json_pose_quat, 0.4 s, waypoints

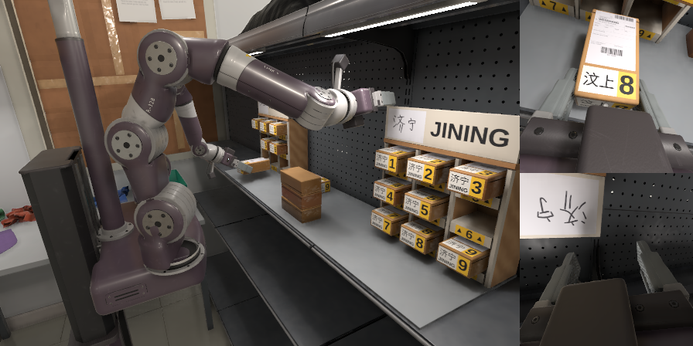R 546 -252 345, 95 32 -7, -32 90 -28, 78. L 442 348 56, 84 4 -55, 7 -100 5, 73. Base. Camera 15 -787 423, 38 87 -31, 91 -42 -6
{"right": {"position": [0.546, -0.252, 0.345], "rotation": [0.681, -0.220, 0.698, 0.012], "gripper": 0.078}, "left": {"position": [0.442, 0.348, 0.056], "rotation": [0.003, 0.878, 0.044, 0.476], "gripper": 0.073}, "base": [0.000, 0.000, 0.000]}

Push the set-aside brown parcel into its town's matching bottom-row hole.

{"right": {"position": [0.534, -0.189, 0.266], "rotation": [0.618, -0.425, 0.637, 0.180]}, "left": {"position": [0.476, 0.384, 0.053], "rotation": [0.000, 0.874, 0.003, 0.486], "gripper": 0.069}}
